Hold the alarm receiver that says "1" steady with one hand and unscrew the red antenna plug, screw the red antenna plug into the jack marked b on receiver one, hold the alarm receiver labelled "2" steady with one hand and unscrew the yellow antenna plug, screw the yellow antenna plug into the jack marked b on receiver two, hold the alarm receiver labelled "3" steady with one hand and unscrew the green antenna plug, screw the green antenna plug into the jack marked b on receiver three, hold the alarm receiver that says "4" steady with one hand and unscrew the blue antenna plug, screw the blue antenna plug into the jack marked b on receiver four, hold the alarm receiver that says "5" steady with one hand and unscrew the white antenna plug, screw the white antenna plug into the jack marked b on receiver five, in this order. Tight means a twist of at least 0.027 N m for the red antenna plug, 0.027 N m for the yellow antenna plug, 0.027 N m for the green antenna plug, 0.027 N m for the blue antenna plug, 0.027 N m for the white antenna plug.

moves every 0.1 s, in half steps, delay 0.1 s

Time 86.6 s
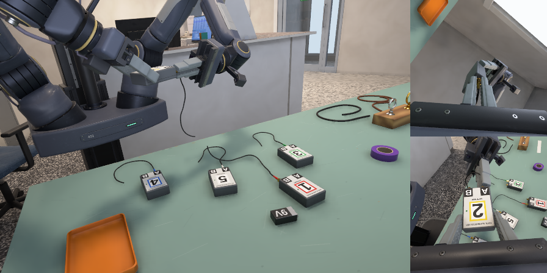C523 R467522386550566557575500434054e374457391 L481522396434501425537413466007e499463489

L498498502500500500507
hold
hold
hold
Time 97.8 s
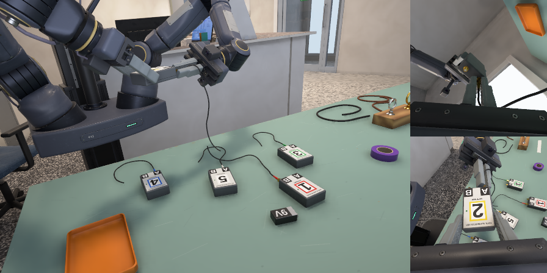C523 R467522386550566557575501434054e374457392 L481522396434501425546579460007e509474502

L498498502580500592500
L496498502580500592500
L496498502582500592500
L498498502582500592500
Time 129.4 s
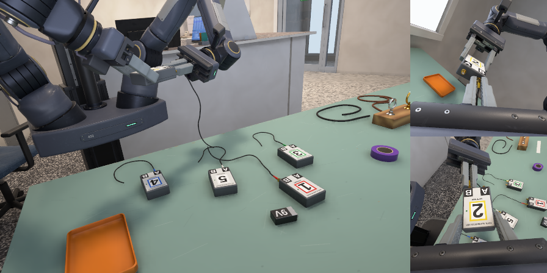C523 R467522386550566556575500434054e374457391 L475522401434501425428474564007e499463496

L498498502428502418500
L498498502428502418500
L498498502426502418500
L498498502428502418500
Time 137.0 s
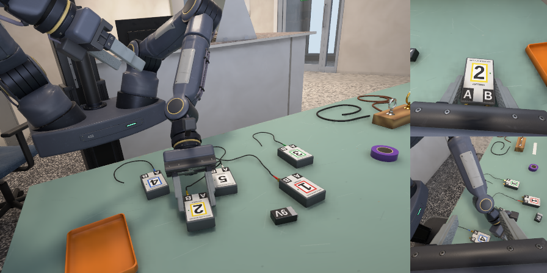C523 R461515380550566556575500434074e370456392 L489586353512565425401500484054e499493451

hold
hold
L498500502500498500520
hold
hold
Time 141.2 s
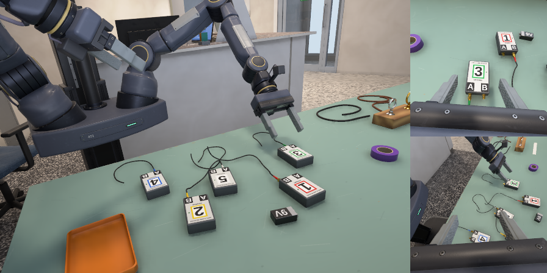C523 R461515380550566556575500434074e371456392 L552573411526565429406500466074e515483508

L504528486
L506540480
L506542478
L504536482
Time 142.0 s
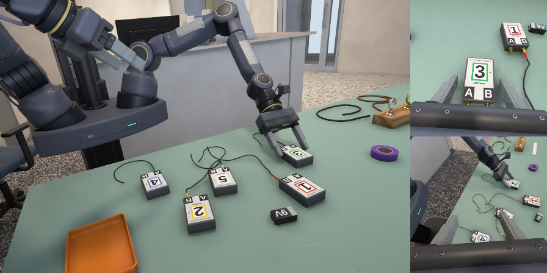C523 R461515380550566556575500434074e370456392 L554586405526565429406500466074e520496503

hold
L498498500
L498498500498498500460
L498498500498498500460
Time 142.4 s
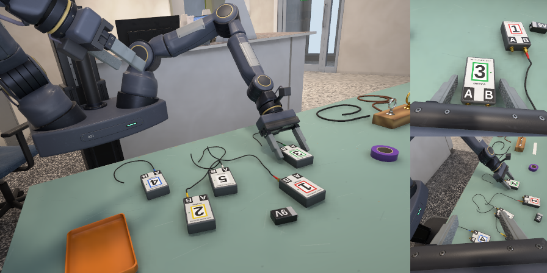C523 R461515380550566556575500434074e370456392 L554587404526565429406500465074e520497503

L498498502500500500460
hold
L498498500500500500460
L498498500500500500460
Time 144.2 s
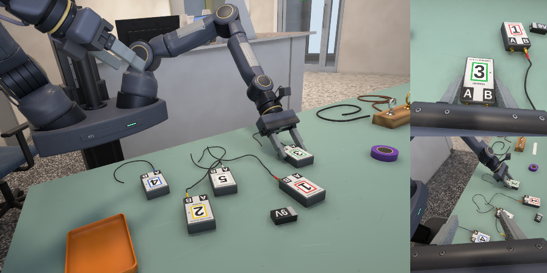C523 R461515380550566556575500434074e370456392 L554587404526565429406500465054e520497503

L496494500
L490478500500502500500
L484454498502506500500
L474426496506510502500
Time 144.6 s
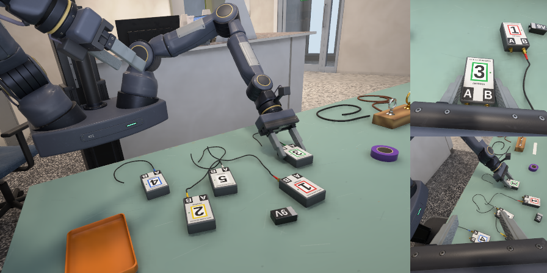C523 R462515380550566556575500434074e370456392 L553584404526565429406500466054e519492502

L466408492512512504500e440384448
L450394490514518504500e424378446
L434392488514524502500e416390454
L418402486512530502500e424412470
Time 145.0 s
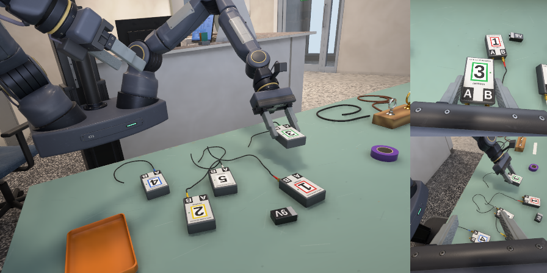C523 R461515380550566556575500434074e370456392 L545565402516571432403500477054e504468493

L400412482512536502500e432432484
L390422480510540502500e444448496
L384430481508542500500e456462502
L380436481504544500500
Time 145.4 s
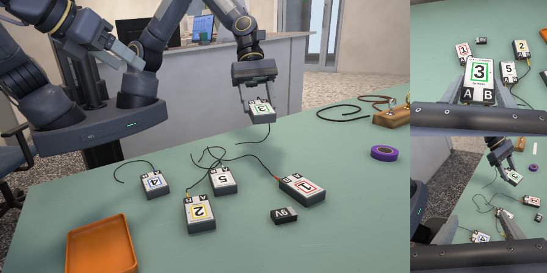C523 R461515380550566556575500434074e371456392 L524547399498577436400500503054e491456492

L378440481502546500500
L376442481498546502500
L382444481496544502500
L388448482492542504500
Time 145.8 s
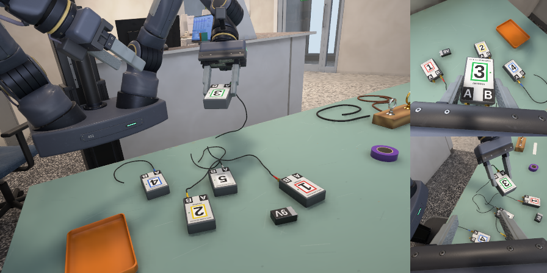C523 R461515380550566556575500434074e371456392 L499535394478577440406500534054e486452494

L398452486490538506500
L412458490488532508500
L424464490488528508500
L438472492488524508500
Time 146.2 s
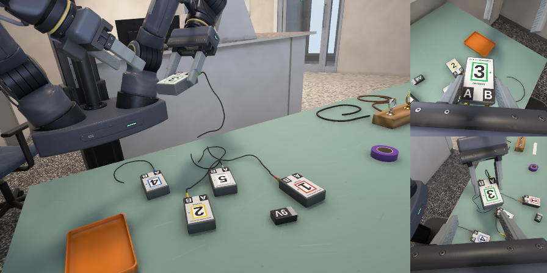C523 R461515380550566556575500434074e371456392 L479525391460571443418500557054e485451494

L450476494488520510500
L472484498
hold
hold
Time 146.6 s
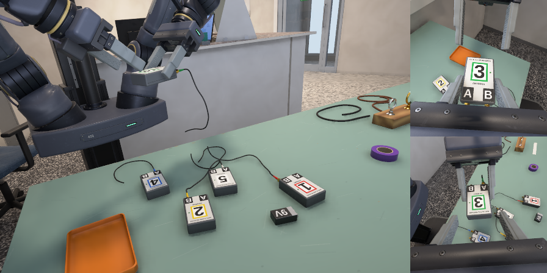C523 R461515380550566556575500434074e371456392 L471522390450566443425500566054e486452494

hold
hold
L498500502
hold
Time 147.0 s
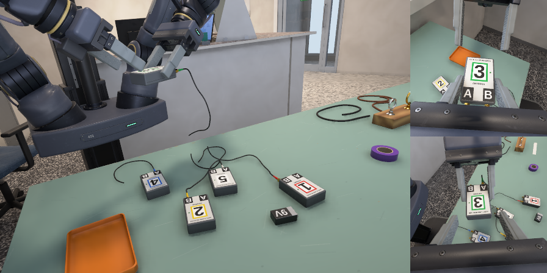C523 R461515380550566556575500434074e370456392 L471522390450566443425500566054e486452494

L498500502
hold
hold
hold
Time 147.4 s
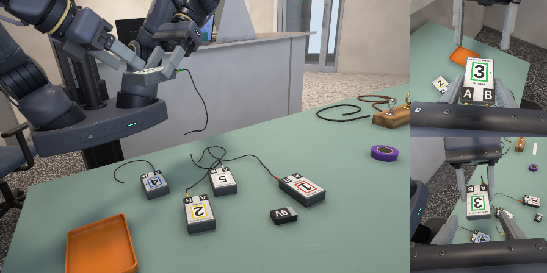C523 R461515380550566556575500434074e370456392 L471522390450566443425500566054e486452494

hold
R508514514
R518526524
R522530528
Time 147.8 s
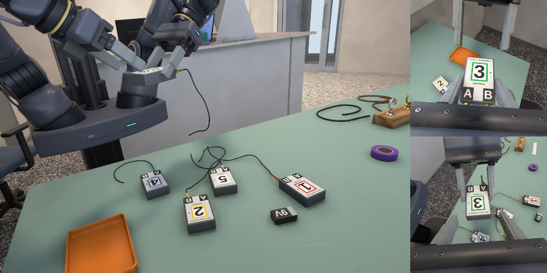C523 R463517382550566556575500434074e372456392 L471522390450566443425500566054e486452494

R516524522
R512518518
R508512514500498500500
R504506508
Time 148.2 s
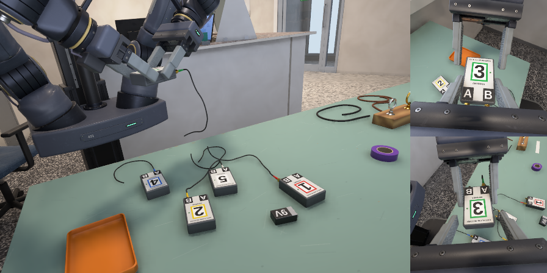C523 R466522386550566556575500434074e374457391 L471522390450566443425500566054e486452494

hold
hold
R498498502500502500460
R498498502500500500460
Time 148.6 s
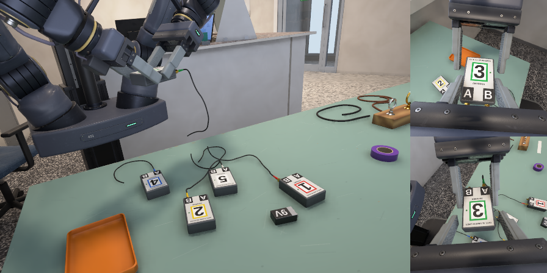C523 R467522386550566557575500434074e374457391 L471522390450566443425500566054e486452494

R498498502500500500460
hold
R498498502500500500460
R498498502500500500460
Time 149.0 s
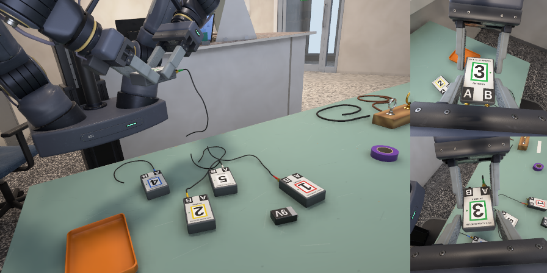C523 R467522386550566557575500434055e374457391 L471522390450566443425500566054e486452494

R498498502500500500490
R498498502500500500490
R498500502500500500490
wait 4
L500498500498500500512
hold
R498498502
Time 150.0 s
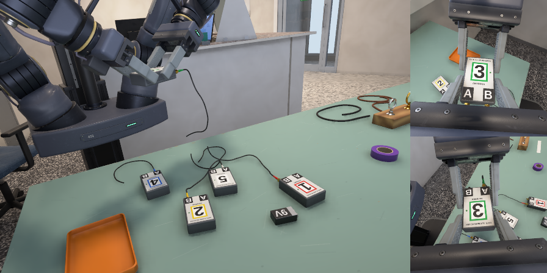C523 R467523386550566556575500434054e374457391 L471522390450565443425500566055e486452494

hold
L502500508498500502500
L508500516492500508500
L518500526484500514500
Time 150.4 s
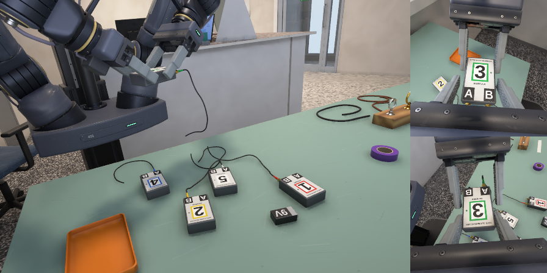C523 R467523386550566557575500434054e374457391 L471522391449564442425500566066e487452495

L524500532478500520500
L528500536470500526500
L526498534466500530500
L522498528464500530500e558552530
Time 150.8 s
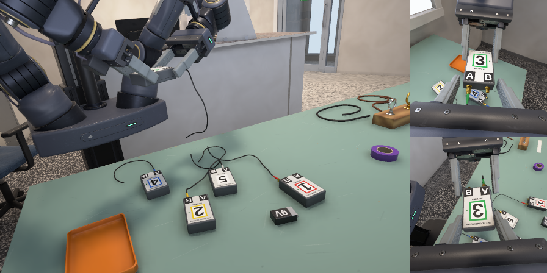C523 R467523386550566557575500434054e374457391 L477522397440544432425500566066e494458503

L514498518466502530500
L512498508468500528460
L512498498472500522460
L512498492478500518460
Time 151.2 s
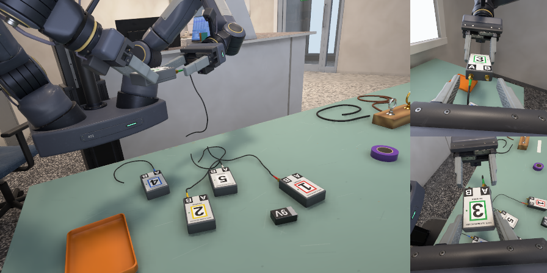C523 R467523386550566557575500434054e374457391 L481522400434513426425500566066e506470506

L510498488486500514500
L506500490492500508460
L502500496496500502466
hold
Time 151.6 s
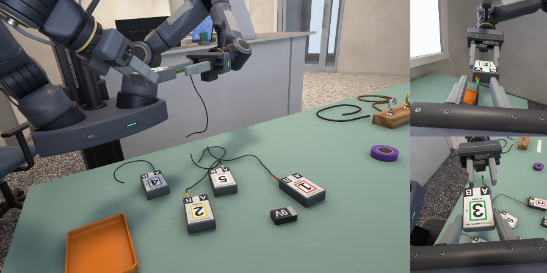C523 R467523386550566557575500434054e374457391 L483522398434501425425499566026e510476505

hold
L496498502500500500500
hold
L498498500
hold
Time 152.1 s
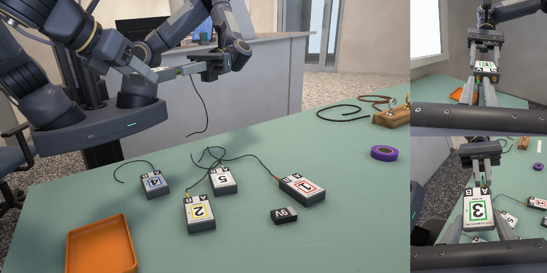C523 R467523386550566557575500434054e374457391 L483522398434500425425500566014e510476505

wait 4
L496498502
hold
hold
hold
L496498498468500462500
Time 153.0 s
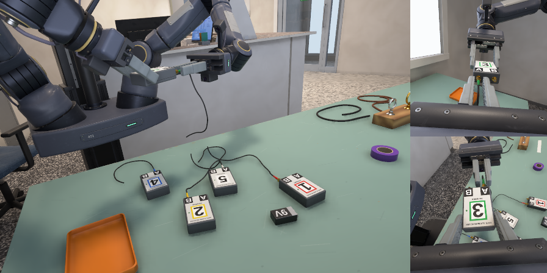C523 R467523386550566557575500434054e374457391 L483522398434500425425500566014e510476505

L494498498434500426500
L494498498420500408500
L494498498418500406500e520536520
L494498496420502408500
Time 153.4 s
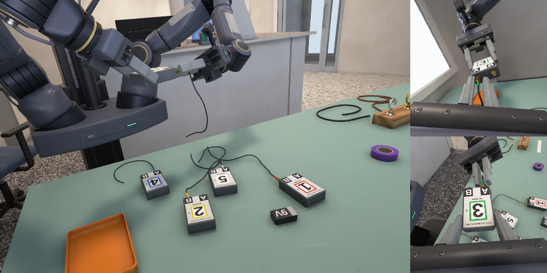C523 R467523386550566557575500434054e374457391 L482522397434501425442563551014e513481508

L494500496422502410500
L494498496420500408500
L494498498422500410500
L494498500430500420500
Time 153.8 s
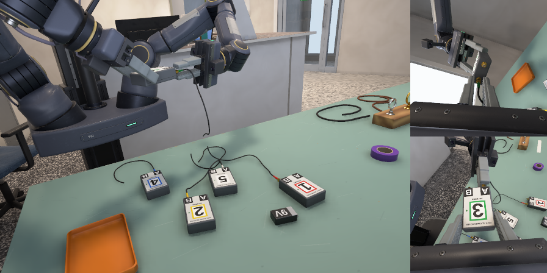C523 R467523386550566557575500434054e374457391 L481522396434500425500600500014e517489512

L494498498442502434486
L496498500468500462500
L498498500488500486500
hold
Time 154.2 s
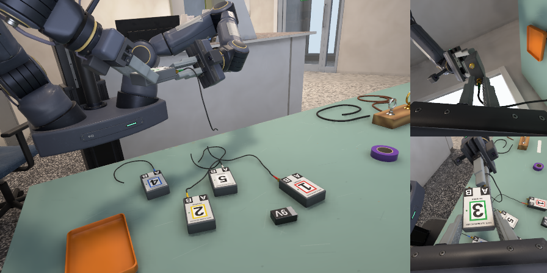C523 R467522386550566557575500434054e374457391 L481522396434501425538587468007e519494514

L498498500500500500500
hold
hold
hold
